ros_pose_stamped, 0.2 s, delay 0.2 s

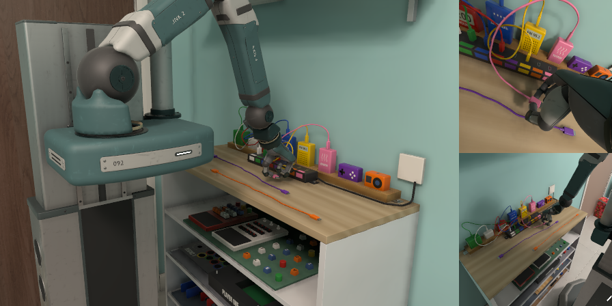R -25 524 13, -31 -4 -95, 32 94 -14, 5, tips 18 33 107, 18 60 108, 6 45 64. Base. Camera 813 -273 376, -78 58 -24, 60 80 1
pose: {position: {x: -0.0245, y: 0.5238, z: 0.0128}, orientation: {x: -0.171, y: -0.973, z: 0.047, w: 0.151}}
gripper: {position: 0.0048}
thumb: {thumb_x: 0.0179, thumb_y: 0.0325, thumb_z: 0.1065}
index: {index_x: 0.0181, index_y: 0.0597, index_z: 0.1080}
middle: {middle_x: 0.0063, middle_y: 0.0449, middle_z: 0.0640}
base: {forward: 0.0000, left: 0.0000, turn_left: 0.000}

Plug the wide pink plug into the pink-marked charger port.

pose: {position: {x: -0.0196, y: 0.5293, z: 0.0397}, orientation: {x: -0.165, y: -0.975, z: 0.043, w: 0.144}}
gripper: {position: 0.0012}
thumb: {thumb_x: 0.0179, thumb_y: 0.0345, thumb_z: 0.1055}
index: {index_x: 0.0182, index_y: 0.0565, index_z: 0.1067}
middle: {middle_x: 0.0063, middle_y: 0.0450, middle_z: 0.0644}
